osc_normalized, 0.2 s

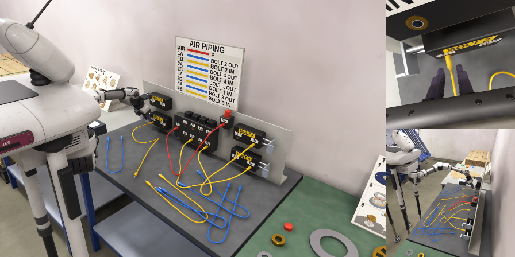R 881 362 955, 49 -1 -87, -5 -100 -1, 23. Base. Camera -150 -853 1705, 69 57 -46, 65 -76 4

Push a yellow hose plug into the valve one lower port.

[-0.228, -0.110, 0.078, -0.009, -0.001, -0.255, 0.58, 0.000, 0.000, 0.000]
